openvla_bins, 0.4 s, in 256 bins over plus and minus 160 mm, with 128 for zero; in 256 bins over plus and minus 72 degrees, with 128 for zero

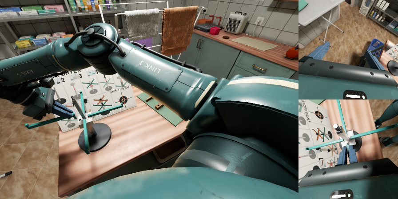R -303 54 458, 42 51 75, 40 64 -66, 8. L -560 259 56, -62 15 77, 59 -55 59, 110. Base. Head -43 44. Camera 554, 0 -72 -69

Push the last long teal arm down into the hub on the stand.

135 131 135 128 131 130 0 128 128 128 128 128 128 255 128 128 128 128 128
